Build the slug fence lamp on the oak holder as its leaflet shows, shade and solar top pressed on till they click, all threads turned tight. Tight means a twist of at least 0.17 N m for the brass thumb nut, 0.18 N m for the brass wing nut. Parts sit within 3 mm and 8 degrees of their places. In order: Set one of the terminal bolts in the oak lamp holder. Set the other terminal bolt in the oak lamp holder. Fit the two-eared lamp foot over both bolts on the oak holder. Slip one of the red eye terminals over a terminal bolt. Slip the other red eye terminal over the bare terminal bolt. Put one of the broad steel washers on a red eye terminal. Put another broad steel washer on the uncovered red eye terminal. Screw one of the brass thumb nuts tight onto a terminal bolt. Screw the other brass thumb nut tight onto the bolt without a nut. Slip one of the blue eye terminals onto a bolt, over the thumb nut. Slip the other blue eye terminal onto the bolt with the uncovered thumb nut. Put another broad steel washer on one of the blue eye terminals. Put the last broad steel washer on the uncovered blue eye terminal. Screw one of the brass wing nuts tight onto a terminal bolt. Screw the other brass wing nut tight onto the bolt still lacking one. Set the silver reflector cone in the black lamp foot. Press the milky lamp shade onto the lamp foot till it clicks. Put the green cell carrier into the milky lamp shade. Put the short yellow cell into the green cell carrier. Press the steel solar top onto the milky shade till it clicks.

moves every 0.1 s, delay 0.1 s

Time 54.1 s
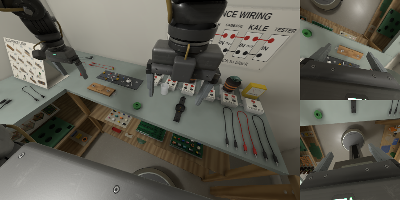C549 R518548297500600500597500475110e578470269 L411572355500600500403500524110e385489299

hold
R500498500 L500498500
R500492500e500492500 L500492500e500492500
R500483500e500483500 L500483500e500483500
R501476499e500477499 L500475499e500477500
R501473499e500476498 L500472499e501475499
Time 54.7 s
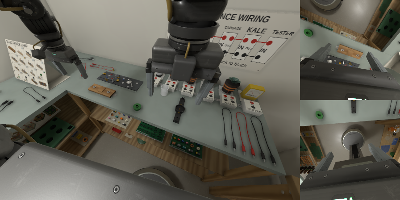C549 R518547297500600500597500475110e578469268 L411572355500600500403500525110e385489298

R500474500e500476498 L501474500e501476499
R500476500e500477499 L501476500e501477500
R500478500e500478500 L500479500e500478500
R500478500e500478500 L500478500e500478500
R500478500e500478500 L500478500e500478500
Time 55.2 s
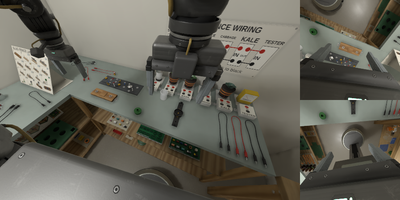C549 R518546297500600500597500475110e578469267 L411571355500600500403500525110e386488298

R500480500e500479501 L500479500e500479500
R500484500e501481504 L500484499e498481501
R500491500e501487504 L500491500e498488502
hold
hold
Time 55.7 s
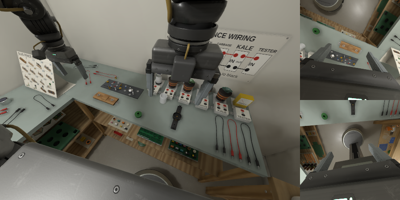C549 R518548297500600500597500475110e578470269 L411572355500600500403500524110e385489299

hold
hold
hold
hold
L499500499
L495499499
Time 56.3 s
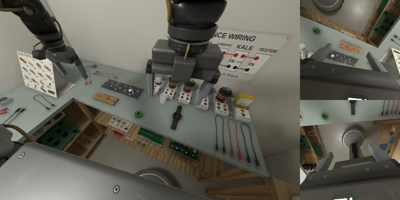C549 R518548297500600500597500475110e578470269 L411572355500600500403500525110e385489299

L491499498501500500500
R500500499 L487498496
L483498494502500499500e489501487
L479499493502500499500e487501484
L476500491502500499500e485503482
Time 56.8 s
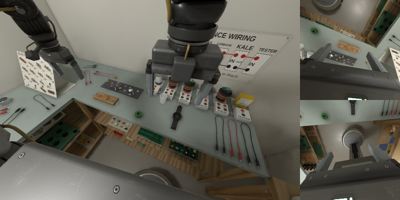C549 R518548297500600500597500475110e578470269 L405572353501600502403500525110e380490293

L473501489502500499500e483505480
L471503488502501499500e481508478
L470506486502501498500e480510477
L470509484502502498500e478513476
L471511482502502497500e477515475
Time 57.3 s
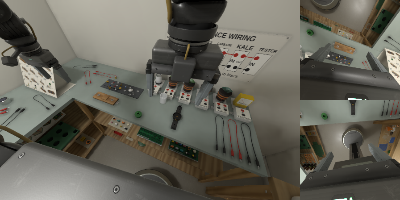C549 R518548297500600500597500475110e578470269 L390573347504600506403502526110e370494282

L474515481502503497500e477519475
L477520480501504496500e477523476
L480524480501506496500
L484527481501507495500
L490531482501509494500
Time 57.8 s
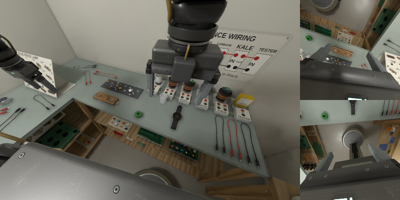C549 R518548297500600500597500475110e578470269 L378583338512599508406508533110e358507270

L496534484501511494500e480536486
L502537486501512494500e481541490
L508537488502514493500e484542493
L514537491502516493500e488540499
L521537494502518494500e490540504
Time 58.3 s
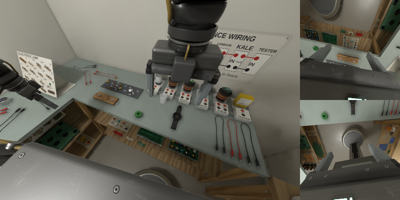C549 R518548297500600500597500475110e578470269 L378601330525597507417518553110e350526265

L526535496502520495500e493538510
L529532499503521495500e496536514
L532528501504523495500e499535518
L535526503505524496500e502532522
L535522504505525497500e504526526
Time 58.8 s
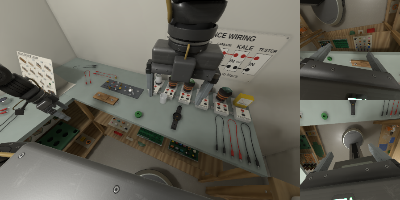C549 R518548297500600500597500475110e578470269 L392618329536593501444521580110e348545273

L535518505505526498500e506520528
L533514507506526499500
R501500500 L531511507507526500500
Re501500500 L528507507507526502500e511507530
L524504507507526503500e512501529
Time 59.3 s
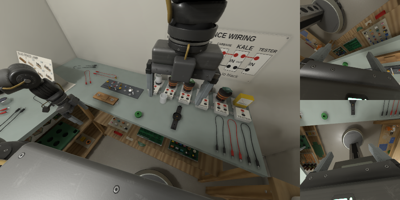C549 R518548297500600500597500475110e578470268 L409626332536593494486512598110e352553287

Re501500500 L522501509508528504500e514494532
L518499510508527505500e514490530
Re500499502 L512497509507523506500e513488525
L509496508506522506500e513487523
L505495508506520507500e512484520
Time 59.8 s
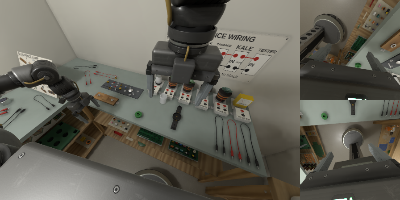C549 R518549297500600500597500475110e578470269 L417627337525596492529501596110e359549301

L502493508506519507500e512482517
L499492508505517507500e510484514
L498491508505516507500e510482512
L497492507504513507500e510483511
L496491507504512506500e507484507
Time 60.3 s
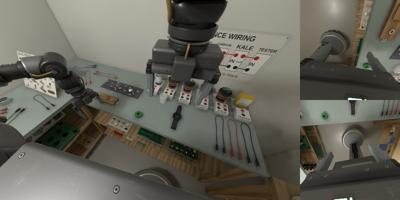C549 R518548297500600500597500475110e578470269 L418623341511599495557498582110e364539308

L495492506503510506500e506486506
L495493505503509505500e507487505
L496494504502507504500e506488504
L496494503502505503500e505489502
L497496503501503503500e502494502
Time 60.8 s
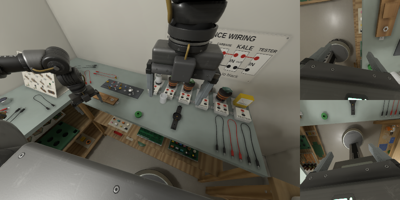C549 R518548297500600500597500475110e578470269 L415619344502600499570499572110e367533310

L498498501501502502500e501497501
hold
hold
hold
B501500496
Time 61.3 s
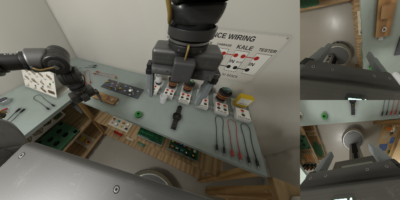C549 R518548297500600500597500475110e578470269 L415619344500600500571500570110e368533311

B503500483
B506500465
L503499502 B509500451
B510500446
R504500501 L503500502 B509500452
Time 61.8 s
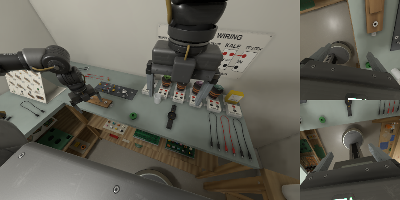C549 R518548297500600500597500475110e580470268 L415618344500600500571500570110e370532314

R501500499 B506500468
L498499498 B502500487
L496499496
R496499498
hold
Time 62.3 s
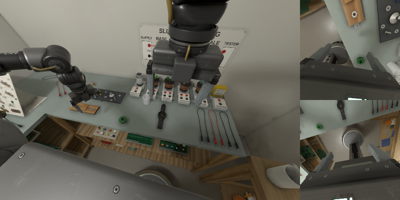C549 R518548297500600500597500475110e579470269 L415618344500600500571500570110e368533311

hold
hold
hold
hold
hold
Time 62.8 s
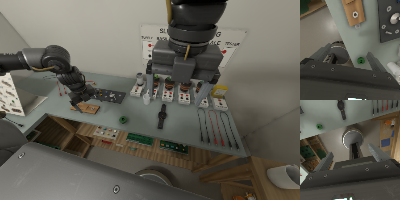C549 R518548297500600500597500475110e578470269 L415618344500600500571500570110e368532311

hold
hold
L496502509500500500460
L491505519500500500460
L484510533500500500460
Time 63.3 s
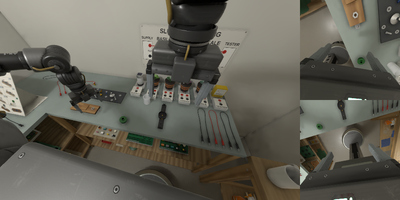C549 R518548297500600500597500475110e578470269 L413619346500600500571500570106e368533311

L479514544500500500460
L475516552500500500460
L473517556500500500460
L472517557501500501466
L472516556
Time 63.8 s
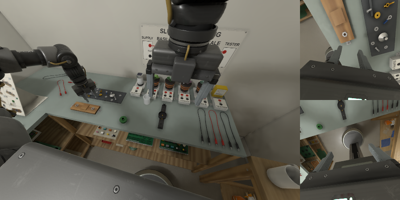C549 R518548297500600500597500475110e578470269 L402626370500600499571500570034e377536322

L474516553501500500500
L477515548
L484515535e531524524
L490514521
L495510508
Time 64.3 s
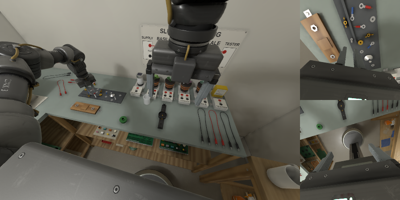C549 R518549297500600500597500475110e578470269 L391634393501600499571500570022e394545335

hold
L500500500
hold
hold
hold
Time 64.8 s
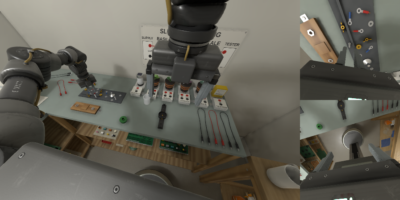C549 R518549297500600500597500475110e578470269 L390636394500600500571500570022e395546336

hold
hold
L500506499
L500513498
L500519498
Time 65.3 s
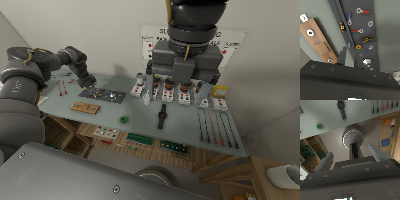C549 R518549297500600500597500475110e578470269 L390638394500600500571500570022e395548336

L500520500
L500517500
L501511500e501512502
L501505500
hold
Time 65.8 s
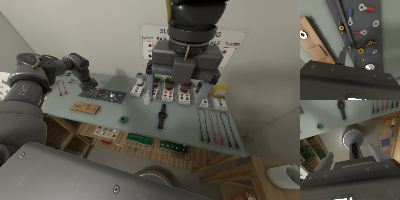C549 R518548297500600500597500475110e578470269 L390645394500600500571500570022e395553336

hold
L500499500500500500478
hold
L500500500
hold
hold
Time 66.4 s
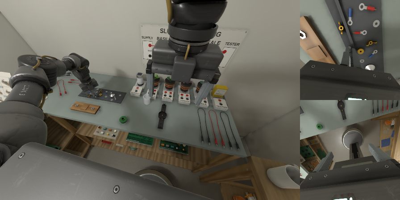C549 R518548297500600500597500475110e578470269 L390645394500600500571500570004e395553336

hold
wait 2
L500497498
L501494496
L502489489500501500500
L504486481500502500500
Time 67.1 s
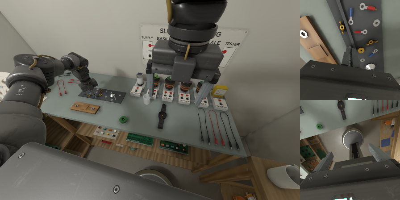C549 R518548297500600500597500475110e578470269 L391643392500600500572500570004e392551334

L506485469500503500500
L508487458500504500500
L509492453500505500500
L510496452499505499500
L509500460499504499500
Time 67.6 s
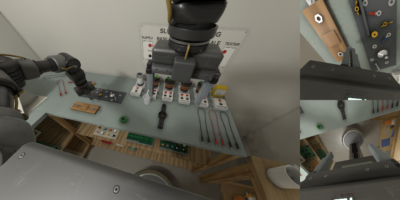C549 R518548297500600500597500475110e578470269 L395638372500600501576500564004e374546320

L506502469499503500500
L504503480499502500500
L503503489
hold
L500501499
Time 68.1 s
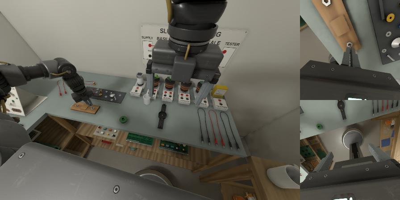C549 R518548297500600500597500475110e578470269 L397639363500600500578500562004e369547314

hold
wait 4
L500501500500501500500
L499503500
L498504501
L499505501501500500500
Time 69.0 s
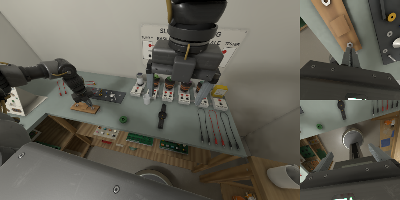C549 R518548297500600500597500475110e578470269 L396640363500600500579500561004e369548315

L500505500
L500505500
L500505500
L500505500
L500504500
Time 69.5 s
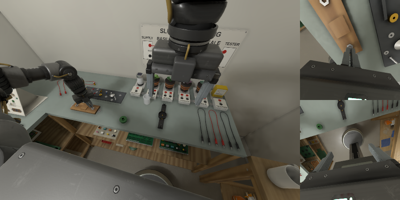C549 R518548297500600500597500475110e578470269 L396643363500600500579500561004e369549315

L500502500
hold
hold
L500500499500500500512
hold
hold
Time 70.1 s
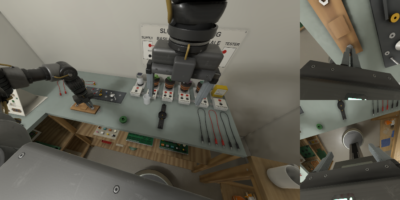C549 R518548297500600500597500475110e578470269 L396644363500600501579500561016e369549315

hold
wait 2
L501491500e501492500
L503482502500499500506e500489500
L513476509500492500500
L525477517500485500500
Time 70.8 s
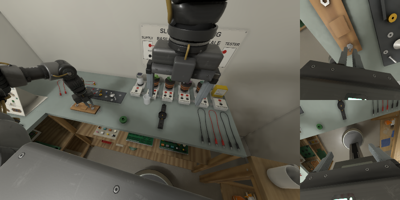C549 R518549297500600500597500475110e578470269 L397639363500600501578500563017e370546315

L538484526500479500500
L547493531499476500500
L550499533499475500500e547492538
L549500533500474500500
L545499531501476500500
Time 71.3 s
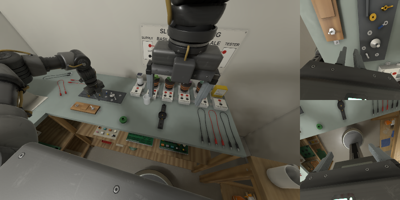C549 R518549297500600500597500475110e578470269 L417634377500600500548500588022e389543332

L540501526500479500500
L528504518500485500500
L516507511500490500500
L506505505
hold
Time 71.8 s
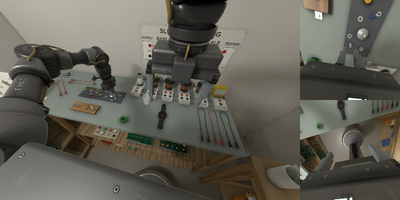C549 R518548297500600500597500475110e578470269 L432636388500600499521501598022e403546339

L500500500501500500500
hold
hold
hold
hold
